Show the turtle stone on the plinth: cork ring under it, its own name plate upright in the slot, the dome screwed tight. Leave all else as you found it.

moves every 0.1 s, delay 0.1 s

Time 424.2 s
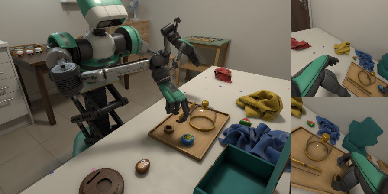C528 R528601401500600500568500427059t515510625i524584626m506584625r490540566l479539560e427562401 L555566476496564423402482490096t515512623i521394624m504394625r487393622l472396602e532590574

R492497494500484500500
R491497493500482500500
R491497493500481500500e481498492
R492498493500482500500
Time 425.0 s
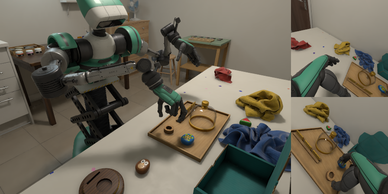C528 R522600396500600499594500465059t515510625i524584626m506584625r490540566l479539560e415562396 L554566476496564423402482490096t515512623i521394624m504394625r487393622l472396602e533590573

hold
hold
hold
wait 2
R499500501
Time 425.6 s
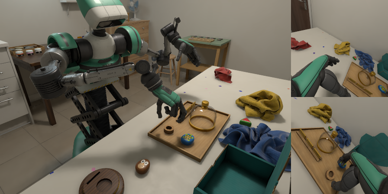C528 R522600396500600499594500467059t515510625i524584626m506584625r490540566l479539560e415563396 L555566476496564423402482490096t515512623i521394624m504394625r487393622l472396602e533590573

hold
hold
hold
R500509501t500505500i500495500m500495500
R500517501
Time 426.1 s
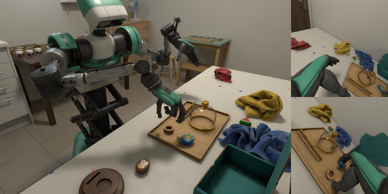C528 R522600396500600499594500467059t515510625i524584626m506584625r490540566l479539560e415563396 L555566476496564423402482490096t515512623i521394624m504394625r487393622l472396602e533590573

R500522501t499500500i500499500m500499500
R501522500t500507499i500497499m500497499r500500499l500500499
R500521500t500501500i500499500m500499500r500501500
R500516500t500505500i500497500m500497500r500500499
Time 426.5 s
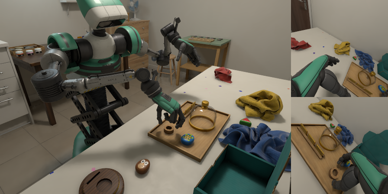C528 R522610396500600500594500467049t515515624i524579625m506579625r490540566l478539560e414567396 L555566476496564423402482490096t515512623i521394624m504394625r487393622l472396602e533590573

R499509500t500499500i500500501m501500500r500500501
Rt500499500
Ri500501500m500501500
hold
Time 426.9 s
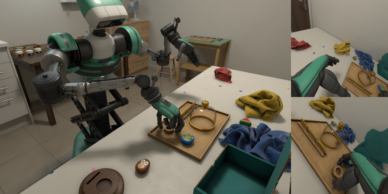C528 R522613396500600499594500467048t515515624i524579626m506579625r490540566l478539559e414568397 L555566476496564423402482490096t515512623i521394624m504394625r487393622l472396602e533590573

Rt500503500i500496499m500498500
Rt500505500i500495500m500495500
Ri500495500
Rt500504500i500495500m500495500
Rt500504500i500495500m500495500
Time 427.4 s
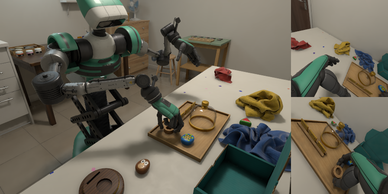C528 R522613396500600499594500467038t515520624i524573625m506574625r490540566l478539559e414568397 L555566476496564423402482490096t515512623i521394624m504394625r487393622l472396602e533590573

Rt500504500i500495500m500495500
Rt500499500i500498500m500495500
Rt500503499m500499499r500500499
Rt500508498i499497499m500499499r500500497l501501498
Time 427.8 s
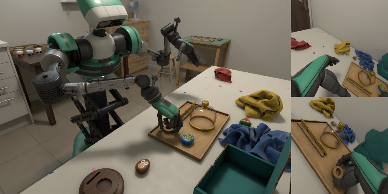C528 R522613396500600499594500467035t515520625i524570626m506570625r490540566l478539559e414568397 L555566476496564423402482490096t515512623i521394624m504394625r487393622l472396602e533590573

Ri499498499m500500499
R500498500t500507499i500497499m500498499r500500497l501500497
R500492500i500496499m500497499r500500497l500500498
R500485500r500500497l500500498
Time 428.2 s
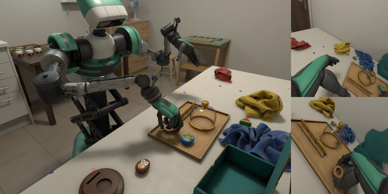C528 R522612396500600499594500467034t515522624i524571625m506571625r490540563l479539556e414568397 L555566476496564423402482490096t515512623i521394624m504394625r487393622l472396602e533590573

R500482501r500500497l500500498e501490499
R500483501l500501498e501490499
R500489500r500501498l500501498
Rt501507499
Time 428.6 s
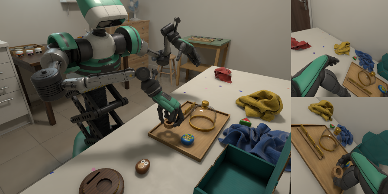C528 R522605396500600499594500467034t515522624i524570625m506571625r490540560l479540554e415565396 L555566476496564423402482490096t515512623i521394624m504394625r487393622l472396602e533590574

Rr500501499l500501499
hold
R499499499m500496499r499501499
R495494495500501500500
R490488488500504500500
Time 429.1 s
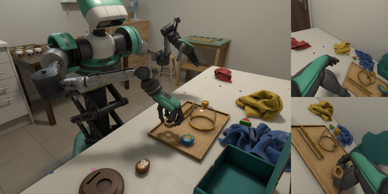C528 R521605395500600499594500467034t515522624i524570625m506571625r490541558l478541553e414564396 L555566476496564423402482490096t515512623i521394624m504394625r487393622l472396602e533590574

R481486476500508500500
R473486466500511500500
R468488461500512500500
R468491459500512500500e473493496
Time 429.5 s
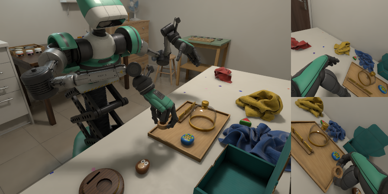C528 R511599383500600499589500454034t515522624i524570625m506571625r490542558l478541553e405563394 L555566476496564423402482490096t515512623i521394624m504394625r487393622l472396602e533590574

R468493459500513500500e474493497
R468494459499513500500e476495498
R467496459499512501500e478497499
R467497458500512501500e481498500
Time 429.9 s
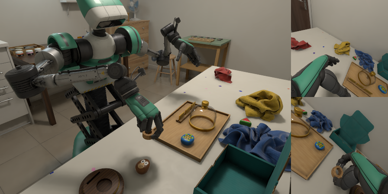C528 R497597365500600499579499438034t515522624i524570625m506571625r490542558l478541553e394560393 L555566476496564423402482490096t515512623i521394624m504394625r487393622l472396602e533590573

R467498458500513500500e481498501
R467499459499513500500
R468501459499513500500
R468504459500512500500
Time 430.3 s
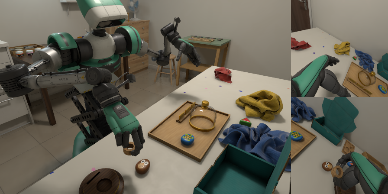C528 R483596348500600498565499424034t515522624i524570625m506571625r490542558l478541553e387560394 L554566476496564423402482490096t515512623i521394624m504394625r487393622l472396602e533590574

R468507460500512500500
R471509463499511500500
R480512474499508500500
R490513487499505500500
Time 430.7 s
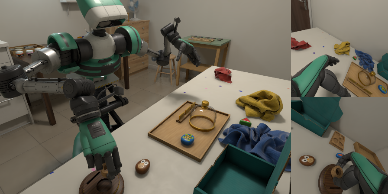C528 R471601333499600498553499415034t515522624i524570625m506571625r490542558l478541553e384561394 L554566476496564423402482490096t515512623i521394624m504394625r487393622l472396602e533590573

R496509496
hold
hold
R500499500
R500500500
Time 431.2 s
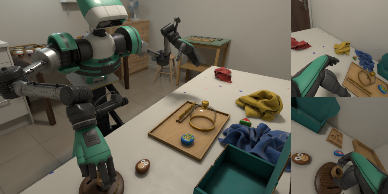C528 R470603332499600498552498414034t515522624i524570625m506571625r490542558l478541553e383562395 L555566476496564423402482490096t515512623i521394624m504394625r487393622l472396602e533590573

R500504500e499498500
R499509500e499499500
R498510499
R499509499
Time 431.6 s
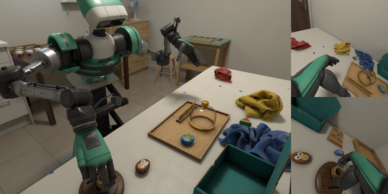C528 R470606332499600498552498414034t515522624i524570625m506571625r490542558l478541553e383562395 L555566476496564423402482490096t515512623i521394624m504394625r487393622l472396602e533590574

R500508500
R500506501
hold
hold
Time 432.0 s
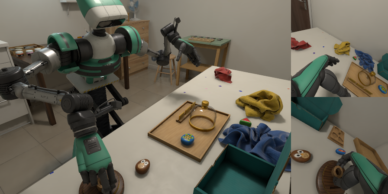C528 R470608332499600498552498414034t515522624i524570625m506571625r490542558l478541553e383563395 L555566476496564423402482490096t515512623i521394624m504394625r487393622l472396602e533590574

hold
R500500500t501503500i499498500m500498500
Rt499500500i500499500m500499500
Rt500499500i500501500m500501500
Rt500498500i500502500m500502500
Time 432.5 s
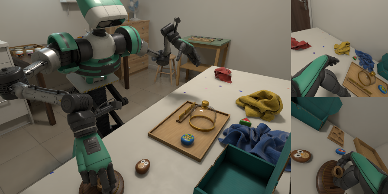C528 R470608332499600498552498414035t515521624i524571625m506571625r490542558l478541553e383563395 L555566476496564423402482490096t515512623i521394624m504394625r487393622l472396602e533590574

Rt500498500i500503500m500503500
Rt500497500i500503500m500503500
Rt500493500i500505500m500505500r500500502l500499502
Rt500493500i500505500r500499504l500498503
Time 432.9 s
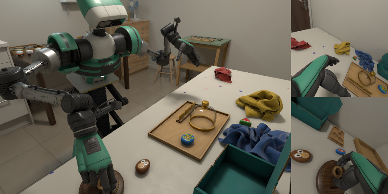C528 R470609332499600498552498414042t515518624i524575625m506575625r490542559l478541553e383563395 L555566476496564423402482490096t515512623i521394624m504394625r487393622l472396602e533590574

Rt500493500m500503500l500499502
Rr500500504l501498503
R500495500r500501503l501499503
R500486500r500500502
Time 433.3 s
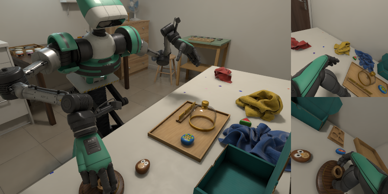C528 R470608332499600498552499414051t515512624i524578625m506578625r490541564l478539557e383563395 L555566476496564423402482490096t515512623i521394624m504394625r487393622l472396602e533590574

R504475505t500501500r500500502l501500502
R511466514499498500500t500503500l500500502
R519465525498497502500
R526468533498496503500r500499501
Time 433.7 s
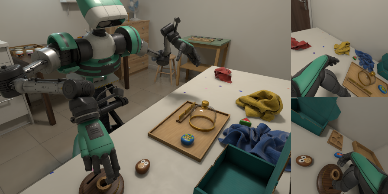C528 R474596337498600496553498416049t515514624i524578625m506578625r490541565l478539559e385560394 L554566476496564423402482490096t515512623i521394624m504394625r487393622l472396602e533590574

R532474539498496503500e519490498
R534479541497496502500e522490498
R534483543497496502500e524492499
R534487544498495503500e529494500
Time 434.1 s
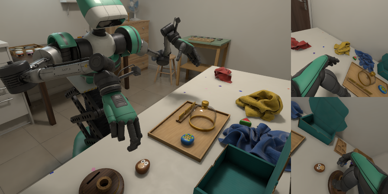C528 R488587354495600492559496419049t515514624i524578625m506578625r490540566l478539560e394556393 L555566476496564423402482490096t515512623i521394624m504394625r487393622l472396602e532590574

R536489544498495503500e532494501
R536492544498496503500e535494503
R536494545498496503500e536494505
R536494545497496503500e538493508
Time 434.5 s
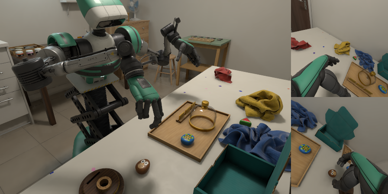C528 R503583372491599488564497423049t515514624i524578625m506578625r490540566l478539560e408553394 L555566476496564423402482490096t515512623i521394624m504394625r487393622l472396602e532590574

R535498545497496503500e539495510
R536499544498496503500e539495513
R536502544498495503500e541496516
R536504545498495503500e540497519
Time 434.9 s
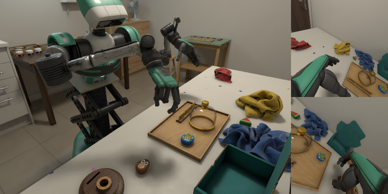C528 R519582390487598484569497427049t515514624i524578625m506578625r490540566l478539560e425551400 L555566476496564423402482490096t515512623i521394624m504394625r487393622l472396602e532590574

R536506545498496502500e540498522
R535508544498496502500e540498525
R535510543497496503500
R534514543497496503500
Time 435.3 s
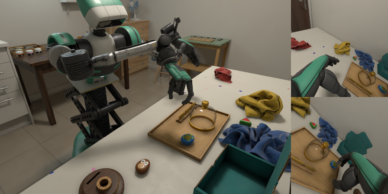C528 R534586409484597480573498432049t515514624i524578625m506578625r490540566l478539560e443550410 L555566476496564423402482490096t515512623i521394624m504394625r487393622l472396602e533590573

R533518542498496503500
R531523539498496503500
R526523532498496502500
R518520523499497501500e516505524
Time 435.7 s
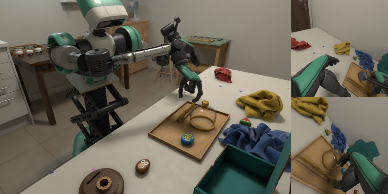C528 R547595425480595477577500436049t515514624i524578625m506578625r490540566l478539560e456554425 L555566476496564423402482490096t515512623i521394624m504394625r487393622l472396602e533590573

R510514512499498500500
R504505505
L499500500
hold
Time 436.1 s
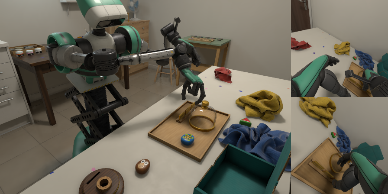C528 R550598428481595475578500437049t515514624i524578625m506578625r490540566l478539560e459554429 L555566476496564423402482490096t515512623i521394624m504394625r487393622l472396602e532590574

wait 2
R499508501t500503500i500497500m500497500
R498516502t500508500i500492500m500492500
R497521501t500512500i500488500m500488500
R496521499t500511500i500488500m500488500
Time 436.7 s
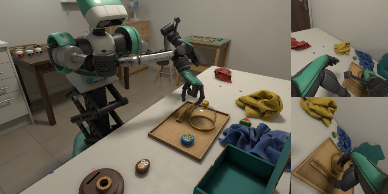C528 R550603429481595475578500437039t515519624i524573625m507573625r490540566l478539560e458557428 L554566476496564423402482490096t515512623i521394624m504394625r487393622l472396602e532590574

R496519497t500510500i500495500m500495500
R497515497t500503500i500495500m500496500
R498508498t500503500
Ri499498500
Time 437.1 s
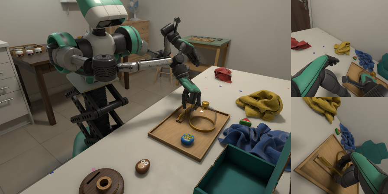C528 R548610428481595475578500437020t515529624i524564625m507564625r490540566l478539560e457561427 L554566476496564423402482490096t515512623i521394624m504394625r487393622l472396602e532590574

Rt501509498i499495499m499496499r500501498l501501498
Rt501516495i499492497m499492497r500500497
Rt501510497i499494498m500494498r500500497l501501497
Rt499495502i500501501m500501501r500500502l500499501
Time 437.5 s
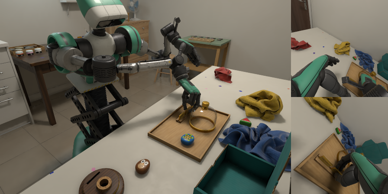C528 R548610428481595475578500437002t516540622i523557624m506558623r490540564l479540558e457561427 L555566476496564423402482490096t515512623i521394624m504394625r487393622l472396602e532590574

Ri500505502r500500502
Rt500499501i500501501m500500501r500500501l500500501
R500500500t501508498i500496499m500496499r500500497l501501498
Rt500501500i501499500m500499500r500500501l500500501
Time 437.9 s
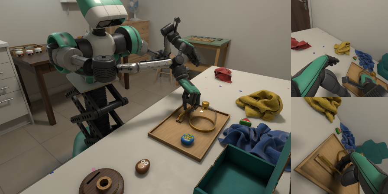C528 R548610428481595475578500437009t515535624i523560625m506559625r490540565l479539559e457561427 L555566476496564423402482490096t515512623i521394624m504394625r487393622l472396602e532590574

Rt499501501i501497501m500497501
Rt499495502i500498501m500502501r500500502
Ri500495500
Ri500494500
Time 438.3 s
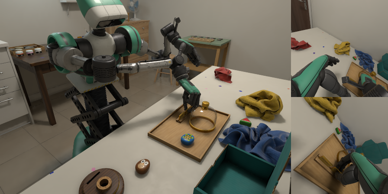C528 R548610428481595475578500437006t515536625i524556626m506557625r490540566l478539560e457561427 L555566476496564423402482490096t515512623i521394624m504394625r487393622l472396602e532590574

Rt501506498i500498499m500496499l501500499
Rt500504500i500497500m500498500l501500500
R500498500t500502500m500495500
R500490500t500499500i499498499m500496500
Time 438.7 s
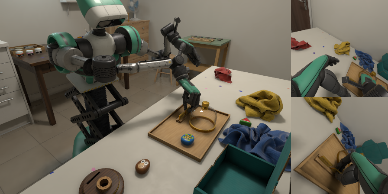C528 R548610428481595475578500437003t515537625i524554627m506556625r490540566l479539560e457561427 L555566476496564423402482490096t515512623i521394624m504394625r487393622l472396602e532590574

R500482500i499498499m500495500
R499479501t501505499i499496499m500500499
R499481501t501511497i500497499m500499498r500500498l500500499e501488500
R500488500t502516495i500497499m500498498r500500497l500500497
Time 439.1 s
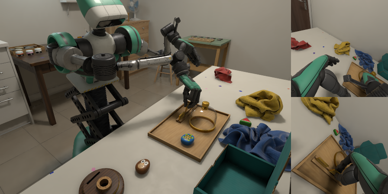C528 R548604428481595475578500437001t514535625i523550626m506553625r490540566l479539560e457557427 L555566476496564423402482490096t515512623i521394624m504394625r487393622l472396602e532590574

R500495500i499495498m500495498l501500497
Ri498493498r500500497
Rt501512496m499494497r500500497l501501497
R499498499
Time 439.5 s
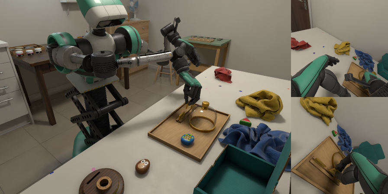C528 R548602428481595475578500437000t515538624i524551626m507554625r490540563l479539557e457556427 L555566476496564423402482490096t515512623i521394624m504394625r487393622l472396602e532590574

R494494494r500500497l500500498
R487490487499501500500i498495498r500500497l500500498
R476488475498501500500
R467489466498500500500
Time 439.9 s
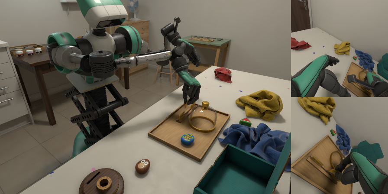C528 R545599424481595474578499437000t514537624i524550625m506554625r490540559l479540553e453555420 L555566476496564423402482490096t515512623i521394624m504394625r487393622l472396602e532590574

R462492461498500500500t503513496r500501498l500501498e464495462
R461494460497501501500
R461494460497501501500
R462495460497500501500i499496499r499501499l500501499
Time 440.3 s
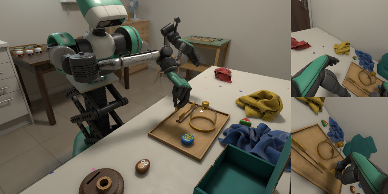C528 R528596407481594471577496437000t514537624i523549625m506554625r490541557l479541551e437554406 L554566476496564423402482491096t515512623i521394624m504394625r487393622l472396602e532590574

R461497460497500501500e458498476
R461497460497501500500e456497479
R461497460497501500500r500502499e456499483
R462498460e456500486
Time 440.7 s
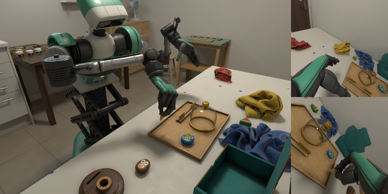C528 R512594390481592467577493437000t515538624i524551626m506554625r490541556l478541551e418553397 L555566476496564423402482491096t515512623i521394624m504394625r487393622l472396602e533590574

R462499461498500501500e456501489
R461500461497500501500e456502492
R461499460496501500500e455501495
R461501460497501500500e457502498
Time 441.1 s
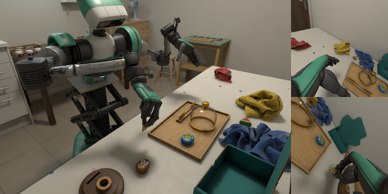C528 R495594374480591463577491437000t515538624i524551626m506554625r490543556l478541551e399554393 L555566476496564423402482490096t515512623i521394624m504394625r487393622l472396602e533590573

R462502460497500500500e459503501
R462502460497500500500e460502503
R461503460497501500500
R461505460497501500500
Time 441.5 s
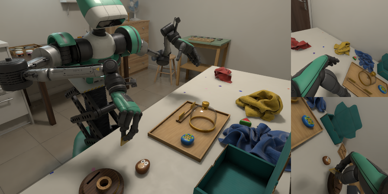C528 R479595357480589459577488437000t515538624i524551626m506554625r490543556l478541551e382555395 L554566476496564423402482490096t515512623i521394624m504394625r487393622l472396602e533590573

R463506461497500500500
R465508464497500500500
R474511474
R485513485499500500500
